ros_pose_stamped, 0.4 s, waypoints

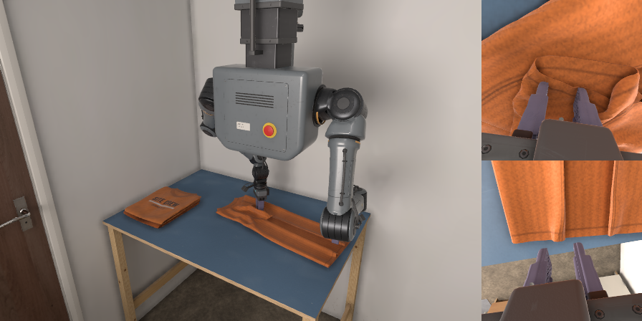R 233 -211 92, 0 0 -100, 100 0 0, 30. L 379 243 28, 0 1 -100, -71 -71 -1, 34. Base. Camera -930 -501 892, 78 51 -37, 54 -84 -1
right_pose: {position: {x: 0.2331, y: -0.2107, z: 0.0924}, orientation: {x: 0.708, y: 0.706, z: 0.000, w: 0.000}}
right_gripper: {position: 0.0302}
left_pose: {position: {x: 0.3791, y: 0.2429, z: 0.0276}, orientation: {x: -0.924, y: 0.383, z: 0.001, w: 0.004}}
left_gripper: {position: 0.0343}
base: {forward: 0.0000, left: 0.0000, turn_left: 0.000}

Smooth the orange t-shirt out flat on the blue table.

right_pose: {position: {x: 0.2332, y: -0.2105, z: 0.0923}, orientation: {x: 0.708, y: 0.706, z: 0.000, w: 0.000}}
left_pose: {position: {x: 0.3790, y: 0.2437, z: 0.0218}, orientation: {x: -0.924, y: 0.384, z: 0.001, w: 0.004}}
base: {forward: 0.0001, left: 0.0000, turn_left: 0.000}
